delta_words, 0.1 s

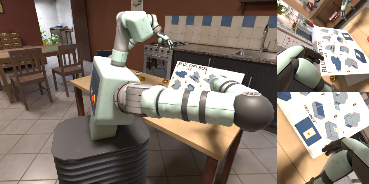R 395 420 711, 11 99 -2, 54 -4 84, 75, tips 12 -5 105, 18 83 105, 4 83 105. L 172 197 1129, 8 99 8, -88 4 46, 75, tips 13 4 105, 18 -83 105, 3 -83 105. Base. Camera 545, 0 41 91, 100 -1 0

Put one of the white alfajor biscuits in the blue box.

R left 3 down 1 away 2 ccw 1 close 1t500500500i500499500 L right 1 down 3 away 3t500500500m500500500
